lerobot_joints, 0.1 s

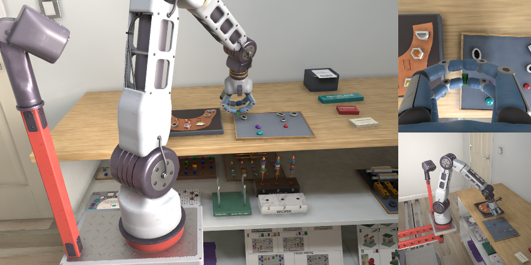R joints 39 9 121 21 36 34, 732 -267 61, 34 0 -94, 1 -100 1, 0, tips 18 -8 130, 18 5 130, -18 12 131, -18 -11 131. Torso joints 216. Base. Camera -352 -149 518, 89 2 -45, -1 -100 -5
{"j1.pos": 39.2, "j2.pos": 9.3, "j3.pos": 120.7, "j4.pos": 21.3, "j5.pos": 36.2, "j6.pos": 34.2, "grip.pos": 0, "thumb_x.pos": 18.4, "thumb_y.pos": -8.2, "thumb_z.pos": 130.4, "index_x.pos": 18.4, "index_y.pos": 4.6, "index_z.pos": 130.4, "middle_x.pos": -18.4, "middle_y.pos": 11.7, "middle_z.pos": 130.7, "ring_x.pos": -18.4, "ring_y.pos": -10.9, "ring_z.pos": 131.0, "t1.pos": 215.9, "forward.pos": 0.0, "left.pos": 0.0, "turn_left.pos": 0.0}

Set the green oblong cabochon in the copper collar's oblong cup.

{"j1.pos": 32.4, "j2.pos": 6.6, "j3.pos": 124.4, "j4.pos": 19.7, "j5.pos": 33.8, "j6.pos": 41.9, "grip.pos": 0, "thumb_x.pos": 18.4, "thumb_y.pos": -6.7, "thumb_z.pos": 129.5, "index_x.pos": 18.4, "index_y.pos": 1.0, "index_z.pos": 128.7, "middle_x.pos": -18.4, "middle_y.pos": 7.2, "middle_z.pos": 128.6, "ring_x.pos": -18.4, "ring_y.pos": -6.1, "ring_z.pos": 128.6, "t1.pos": 215.9, "forward.pos": 0.0, "left.pos": 0.2, "turn_left.pos": 0.0}
